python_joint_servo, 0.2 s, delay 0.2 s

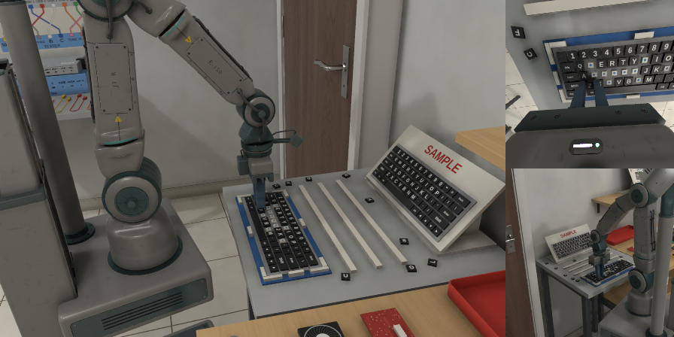R joints 14 -3 5 143 0 40 6, 328 -41 28, 0 0 -100, -26 -97 0, 15. Torso joints 345. Base. Camera -25 -799 518, 37 82 -44, 90 -43 -5
arm.servo_j([0.243, -0.049, 0.087, 2.499, 0.009, 0.693, 0.100])
arm.gripper.move(0.015)
torso.move(0.345)
base.move(0.000, 0.000, 0.000)

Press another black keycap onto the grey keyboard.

arm.servo_j([0.243, -0.041, 0.086, 2.502, 0.008, 0.682, 0.099])
arm.gripper.move(0.030)
